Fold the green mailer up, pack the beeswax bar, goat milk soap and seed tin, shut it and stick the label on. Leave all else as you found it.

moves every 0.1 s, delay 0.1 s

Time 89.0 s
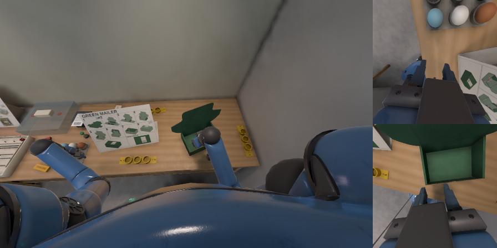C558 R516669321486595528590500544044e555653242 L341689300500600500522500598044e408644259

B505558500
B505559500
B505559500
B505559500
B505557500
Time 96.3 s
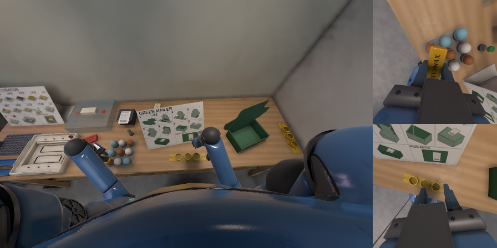C558 R516669321486595528590500544044e555653242 L384679305487598515557495582035e442654239

L555493506503511502500
L555493506503511501500
L555493506504511501500
L555494505504511500500
L555494505503511500500
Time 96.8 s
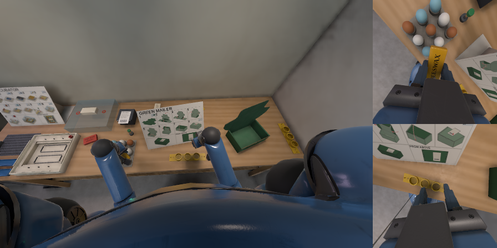C558 R516669321486595528590500544044e555653242 L414674308486596524573493568035e448653225

L555493506503512500500
L556494507503512500500
L556497508503512500500
L556500509502511499500
L555503511500511499500
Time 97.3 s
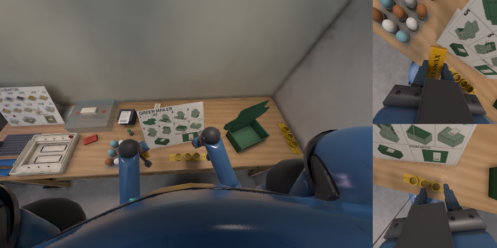C558 R516669321486595528590500544044e555653242 L444671311491595531586491551035e442653222

L552506511499511500500
L533505507
hold
L502501500500501499500
hold
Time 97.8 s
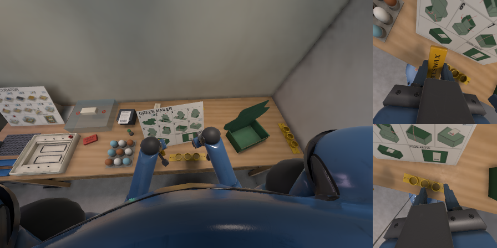C558 R516669321486595528590500544044e555653242 L461672314495595531591491541035e441654228

hold
hold
B500497500
B499490499
B499482499
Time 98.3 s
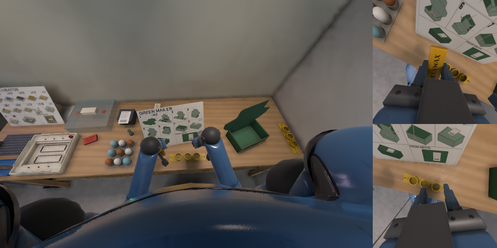C558 R517669321486595528590500544044e557653242 L462672314496595531591491540035e443654228

B499475499
B498469498
B498463497
B498457497
L500501500 B497453497
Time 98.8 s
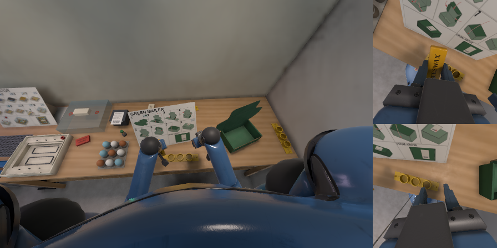C558 R516669321486595528590500544044e558653243 L462672314495595531591491540035e444654228

B497450497
B497447496
B497445496
B496444496
B496444497
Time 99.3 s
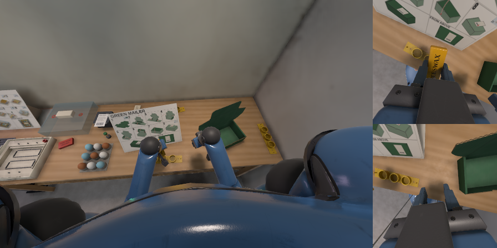C558 R516669321486595528590500544044e559653242 L461672314495595531591491540035e444654228

B497445497
B497446496
B497449496
B497453497
B498457497
